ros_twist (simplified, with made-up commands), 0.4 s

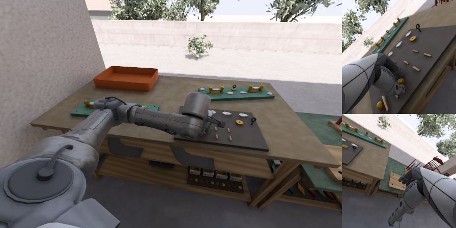R 501 -452 254, 0 0 -100, 100 0 0, 104, tips 9 -10 133, 25 112 135, 7 113 135, -11 113 131. L 577 126 33, 1 0 -100, -100 1 -1, 22, tips 15 -31 134, 26 -69 136, 7 -69 136, -11 -43 71. Base. Head 29 39. Camera 129 41 481, 68 38 -63, 49 -87 0

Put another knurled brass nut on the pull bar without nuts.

right_twist: {linear: {x: 0.000, y: 0.000, z: 0.000}, angular: {x: 0.00, y: 0.00, z: 0.00}}
right_gripper: {position: 0.104}
right_thumb: {thumb_x: 0.000, thumb_y: 0.000, thumb_z: 0.000}
right_index: {index_x: 0.000, index_y: 0.000, index_z: 0.000}
right_middle: {middle_x: 0.000, middle_y: 0.000, middle_z: 0.000}
right_ring: {ring_x: 0.000, ring_y: 0.000, ring_z: 0.000}
left_twist: {linear: {x: 0.000, y: 0.000, z: 0.000}, angular: {x: 0.00, y: 0.00, z: 0.00}}
left_gripper: {position: 0.000}
left_thumb: {thumb_x: 0.001, thumb_y: -0.006, thumb_z: 0.003}
left_index: {index_x: 0.000, index_y: 0.018, index_z: 0.000}
left_middle: {middle_x: 0.000, middle_y: 0.012, middle_z: 0.001}
left_ring: {ring_x: 0.000, ring_y: 0.000, ring_z: 0.000}
cmd_vel: {linear: {x: 0.000, y: 0.000}, angular: {z: 0.000}}
head: {pan: 0.00, tilt: 0.00}
